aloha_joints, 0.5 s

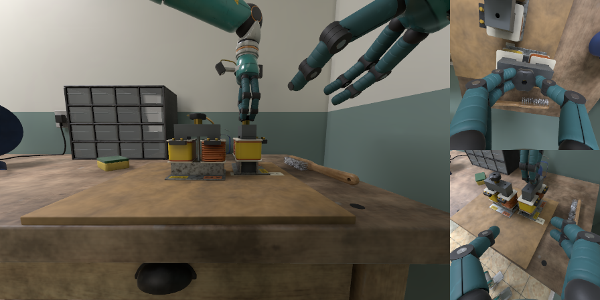R joints 74 33 -12 136 60 -98 116, 449 -6 182, 48 67 -56, 81 -58 0, 85, tips 0 -51 145, 12 50 147, -12 51 147. L joints 141 50 -110 66 -55 87 68, 597 147 160, -1 1 -100, 86 50 0, 30, tips 0 24 144, 12 -22 146, -12 -24 146. Torso joints 406. Base. Camera 184 36 116, 92 38 -12, 38 -92 0
[2.463, 0.864, -1.911, 1.159, -0.953, 1.525, 1.196, 0.24, 0.000, 0.024, 0.144, 0.012, -0.022, 0.146, -0.012, -0.024, 0.146, 1.296, 0.575, -0.203, 2.375, 1.050, -1.715, 2.018, 0.67, 0.000, -0.051, 0.145, 0.012, 0.050, 0.147, -0.012, 0.051, 0.147, 0.406, 0.000, 0.000, 0.000]

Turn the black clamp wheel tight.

[2.395, 0.880, -1.771, 1.162, -1.048, 1.578, 0.135, 0.12, 0.000, -0.008, 0.129, 0.012, 0.003, 0.136, -0.012, 0.003, 0.136, 1.296, 0.576, -0.203, 2.376, 1.050, -1.715, 2.019, 0.67, 0.000, -0.052, 0.145, 0.012, 0.051, 0.147, -0.012, 0.051, 0.146, 0.406, 0.000, 0.000, 0.000]
